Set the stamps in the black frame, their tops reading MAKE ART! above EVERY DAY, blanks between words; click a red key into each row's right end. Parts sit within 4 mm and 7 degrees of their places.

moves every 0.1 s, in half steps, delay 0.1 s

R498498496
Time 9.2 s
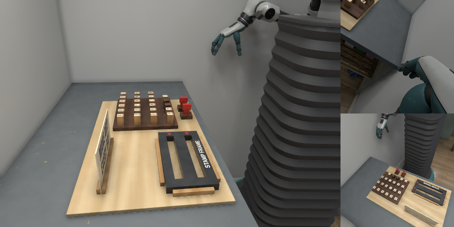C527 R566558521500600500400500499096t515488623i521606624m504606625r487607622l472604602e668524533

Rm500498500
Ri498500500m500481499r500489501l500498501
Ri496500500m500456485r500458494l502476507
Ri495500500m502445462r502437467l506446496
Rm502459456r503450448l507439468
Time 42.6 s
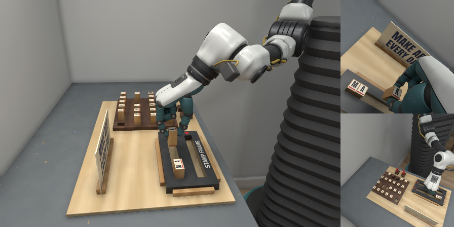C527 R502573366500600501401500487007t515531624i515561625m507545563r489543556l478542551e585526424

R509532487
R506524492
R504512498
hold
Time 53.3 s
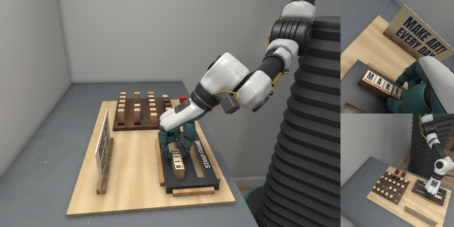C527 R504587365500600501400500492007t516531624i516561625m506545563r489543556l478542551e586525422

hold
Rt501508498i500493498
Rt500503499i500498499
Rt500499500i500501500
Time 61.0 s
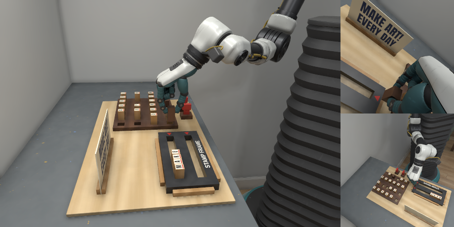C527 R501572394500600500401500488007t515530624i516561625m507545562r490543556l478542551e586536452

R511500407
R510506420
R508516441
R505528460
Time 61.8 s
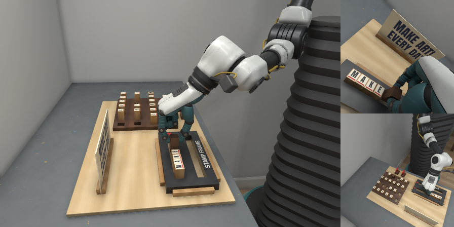C527 R503580371500600500401500488007t515530624i516561625m507545562r490543556l478542551e587529428

hold
hold
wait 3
R502496504
hold
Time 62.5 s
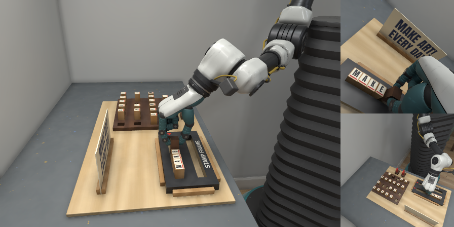C527 R503581370500600500401500488007t515530624i516561625m507545562r490543556l478542551e587529428

R502496501
hold
hold
R504498498500502500500
R503502495
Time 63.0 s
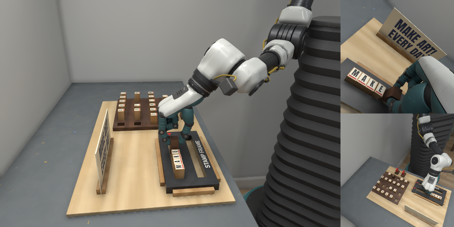C527 R503581371500600500401500488007t515530624i516561625m507545562r490543556l478542551e587529428

R503510495500502500500
R504516498
R504518501
R502516501
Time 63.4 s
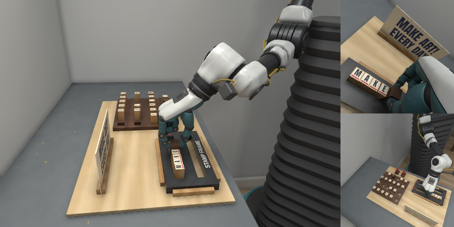C527 R503584370500600500401500489007t515530624i516561625m507545562r490543556l478542551e587528427

R502510497
R502502494
R504500493
hold
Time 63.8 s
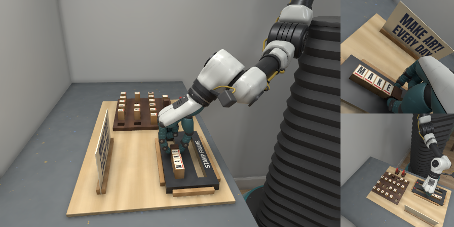C527 R503587369500600500401500489007t515530624i516561625m507545562r490543556l478542551e586528427

hold
R503496499
hold
hold
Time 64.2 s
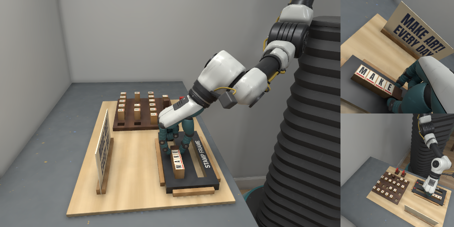C527 R503587369500600500401500489007t515530624i516561625m507545562r490543556l478542551e586528426

Rt500506499i501495499
Rt501500500i500499500
Rt500498500i500502500
Rt500496500i500504500
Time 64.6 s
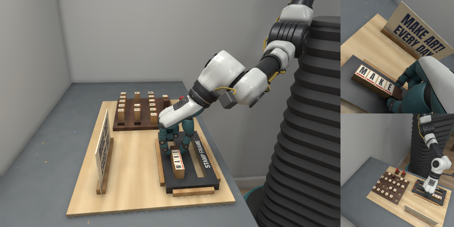C527 R504587369500600500401500489008t515530624i515562625m507545562r490543556l478542551e586528426

Rt500496500i500504500
Ri500504500m500500501r500499501l500500501
R502496501i500503500m500499506r500498504l500499504
Rm500500507l501497504
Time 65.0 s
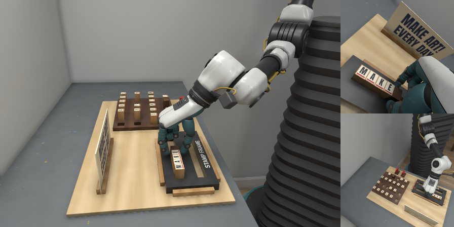C527 R504587369500600500401500489014t515526624i515566625m507545562r490543556l478542551e586528426

R502490501i500502500m500500506r500499506l501499504
R503480499m500500502
R502468501m500500502r500500504l500500502
R499458504m500500502l500500502
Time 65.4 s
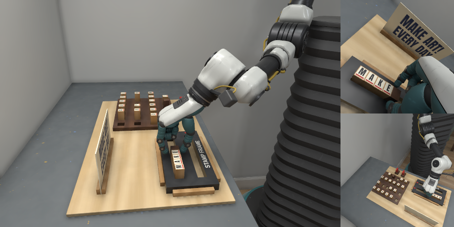C527 R503585369500600500401500489016t515525624i516569625m507544570r490541562l478540556e586528426

R489460517r500500502
R477472531m500500502r500500502l501500502
R462486547m500500502
R448492564r500499501
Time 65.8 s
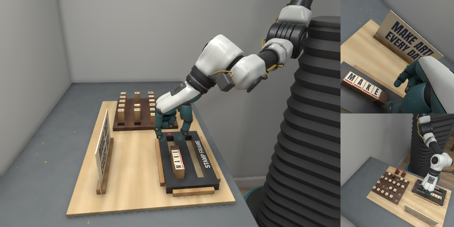C527 R501579372500600500401500489016t515525624i516569625m507544572r490541565l478540558e585529429

R441496574m499500502l500500501
R439496577
R440496576500498500500
R440496576
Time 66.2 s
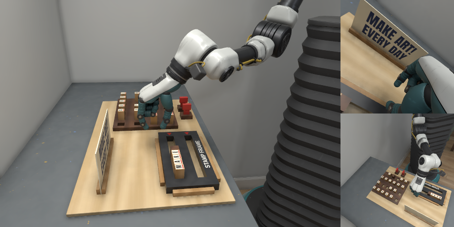C527 R489578387500600500401500489016t515525624i516569625m506544574r490540566l478539559e577529439

R440496576
R438496576
R438494576
R438494576
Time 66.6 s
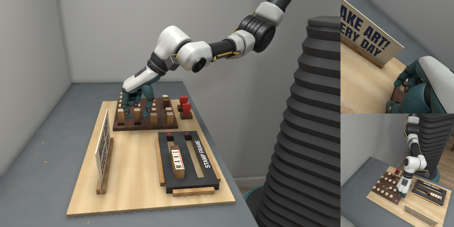C527 R476578402501600500401501488016t515525624i516569625m506544574r490540566l478539559e568526448

R446496570
R454498558
R469500539
R483502522501498503500
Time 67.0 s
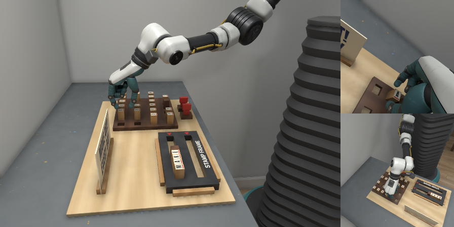C527 R464579417501600500401501488016t515525624i516569625m506544574r490540566l478539559e560521455

R495502511
hold
R503496502
hold
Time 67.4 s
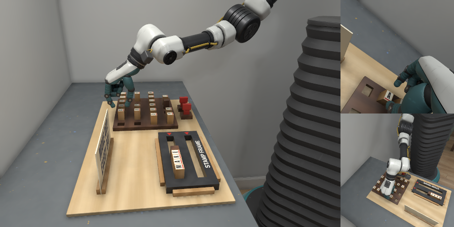C527 R461580420500600500401500487016t515525624i516569625m506544574r490540566l478539559e559520455

hold
R503504499
R504512501
R504522501
R503526499
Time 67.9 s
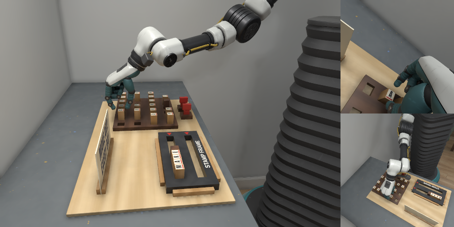C527 R461582420500600500401500487016t515525624i516569625m506544574r490540566l478539559e559520455

R503522499
R503514499
hold
R504498501
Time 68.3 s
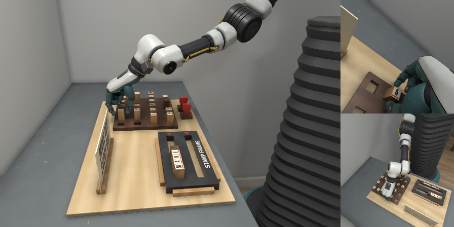C527 R461587420500600500401500487016t515525624i516569625m506544574r490540566l478539559e559519452

hold
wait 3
Rt500505500i499496500
hold
Ri500495500
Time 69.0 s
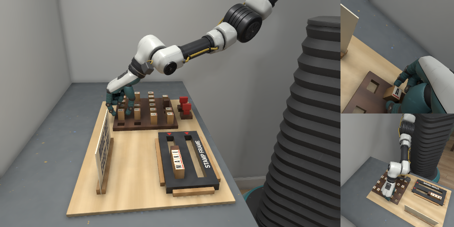C527 R461587420500600500401500487015t515526624i515568625m506544574r490540566l478539559e559519452

hold
Rt500504499i500495499m500500499r500500499
Rt500502500i500497500m501500500r500501500
Rt500502499i500496499
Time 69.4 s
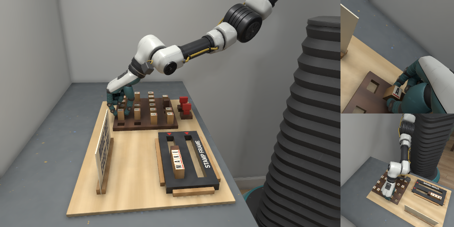C527 R461587420500600500401500487008t515530624i515564625m506544574r490540566l478539559e559519452

Rt500506498i501493498m500500498r500500498l501500498
Rt501511497i502489497m500500497r500500497
Ri502491497m500500497l501500497
R502488501i501491497m500500497r500500497
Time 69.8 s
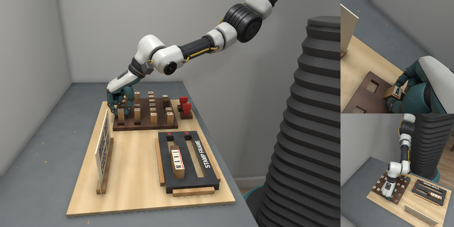C527 R461587420500600500401500487007t515531624i516562625m506544572r490540564l479540558e559519452

R502476501i501490497m500500497r500500497l500500498
R504460501m500500497l500500498
R504446501m500500497r500500497l500500498
R507442497
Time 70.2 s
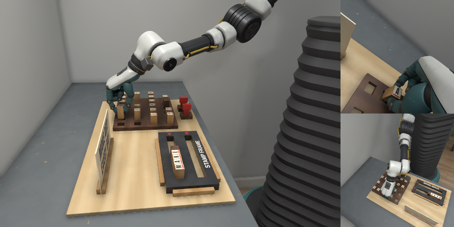C527 R461583420500600500401500488006t515531624i515562625m507544568r490540561l479540555e559520454

R511446491m500500497r500501497l500501498
R524460478
R537474462m500500497r500501498l500501498
R552488446
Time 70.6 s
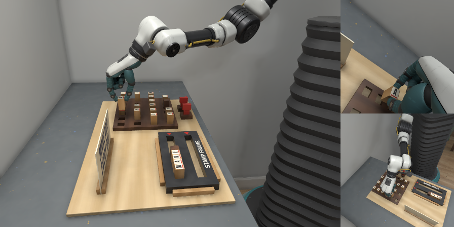C527 R463573418499600500401499487006t515531624i515561625m507544565r490541558l478541553e560521458

R563492434
R569496428m500501499r500501499l500501499
R572496428
R572498428
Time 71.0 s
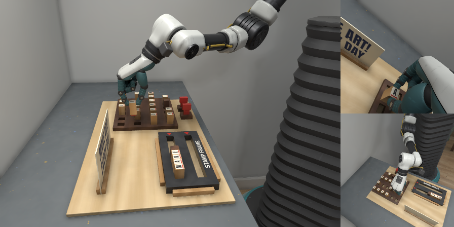C527 R475572405500600500401500488006t515531624i515561625m507544563r490541557l478541552e567526452

R569496428
R569496428
R569496428
R564500432
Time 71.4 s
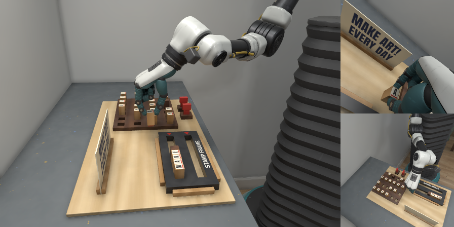C527 R489572390500600500401500488007t515531624i515561625m507545563r490542556l478542551e577530443

R556506441
R543518457
R530530472
R517532485498500499500
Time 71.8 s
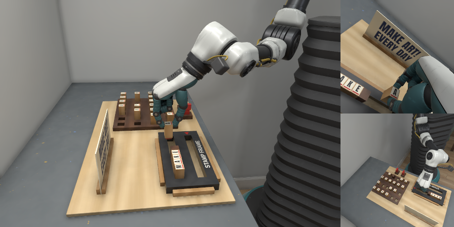C527 R500574377500600500401500488007t515531624i515561625m507545563r490542556l478542551e585531434

R510530492
R508520496
hold
hold
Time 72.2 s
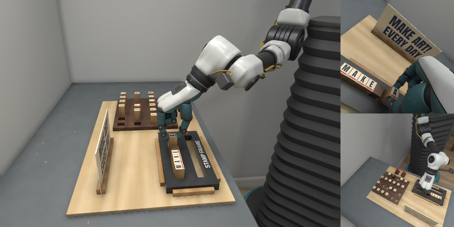C527 R503581375500600500401500488007t515531624i515561625m507545563r490542556l478542551e587531432

hold
hold
R499500502492500497500
R495504504484498495500
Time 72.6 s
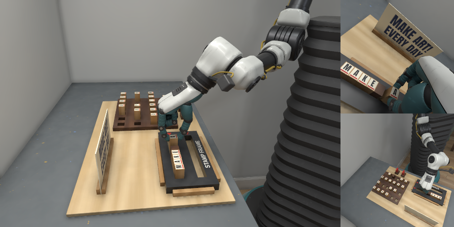C527 R503581375501600499401500488007t515531624i515561625m507545563r490542556l478542551e587531432

R498510503488498497500
R501516503494500498500
R504520501
R503516499
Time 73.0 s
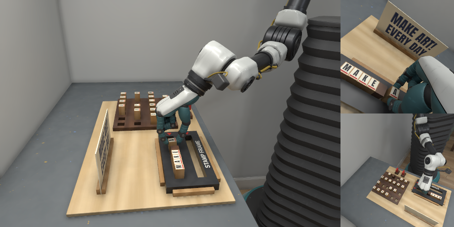C527 R502584375503600492401502487007t515531624i515561625m507545563r490542556l478542551e586532435

R502510497
R502506497
R502506497
R501502496
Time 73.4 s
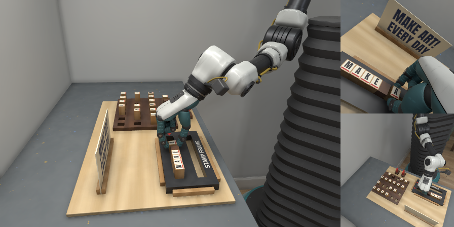C527 R502586375503600492401502487007t515531624i515561625m507545563r490542556l478542551e586531435

hold
hold
hold
R504498501499500512500
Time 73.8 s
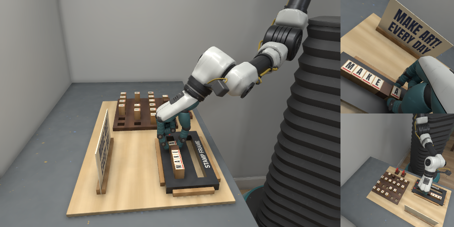C527 R502587374503600492401502487007t515531624i516561625m507545563r490542556l478542551e586531434

R507498500498500518500
R508500498498500513500
hold
hold
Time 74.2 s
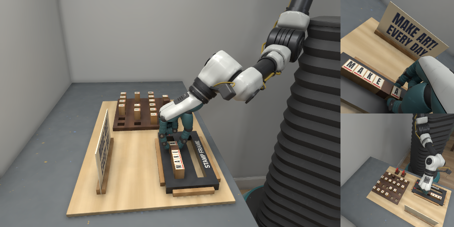C527 R503587374495599491401494487007t515531624i516561625m507545563r490542556l478542551e589533435

hold
Rt501506499i501496499
Rt500501500i500500501
Rt500498500i500502500
Rt500496500i500504500
Rt500495500i500504499
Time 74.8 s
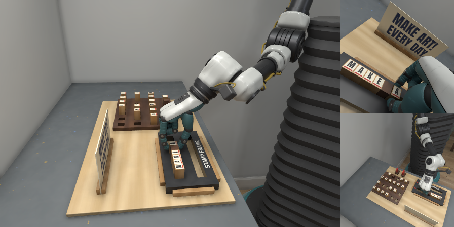C527 R503587374495599491401494487009t515530624i515562626m507545563r490542556l478542551e589533435

Rt500497500i500504500m500500501
Rm500499505r500498503l500500503
Ri499502500m500499506r500498506l501498505
R503490499t500499500m499500506r500499505l501497504
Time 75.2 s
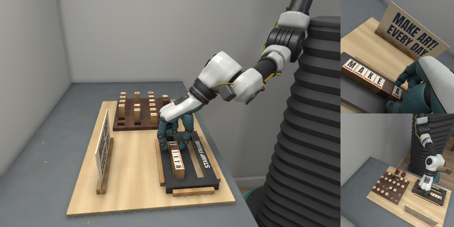C527 R503587374495599491401494487015t515526624i516567625m507545564r490541557l478542552e589533435

R503478499i500501500m499500503r500500503l501498504
R501466503m500500502r500500502l500499504
R500458507m500500502r500500502l500500503
R496462517m500500502r500500502
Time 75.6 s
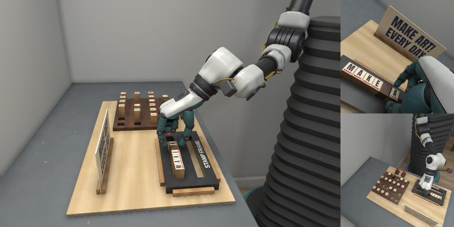C527 R503584374495599491401494487016t515525624i515569625m506544570r490540562l479539557e590533436

R491472532503500499500m500500502r500500502
R484484554m500500502r500500502
R479492572504500498500m500500502
R475496584505500496500m500500502
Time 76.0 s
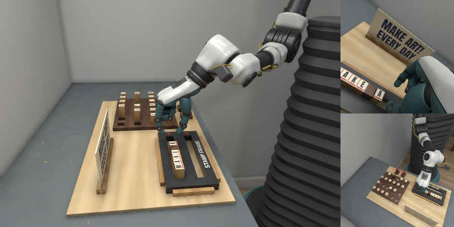C527 R500578381495600492401494487016t515525624i515569625m506544572r490540565l479539559e588534441

R473496588505502496500
R471496587504502498500
R473496585504500498500
R474496586507500497500
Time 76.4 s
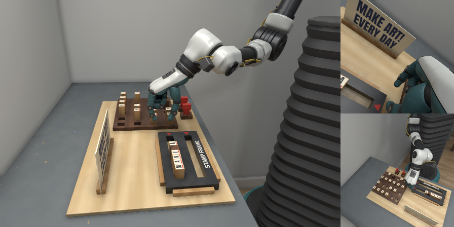C527 R495578399497600495401497488016t515525624i515569625m506544574r490540566l479539559e583535455

R474496586507500497500
R474498579
R479500565504500498500
R487502544
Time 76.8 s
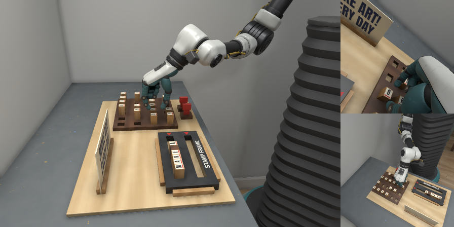C527 R489578417499600499401499487016t515525624i515569625m506544574r490540566l479539559e577533471

R494502527
R499504512
R501500503
hold
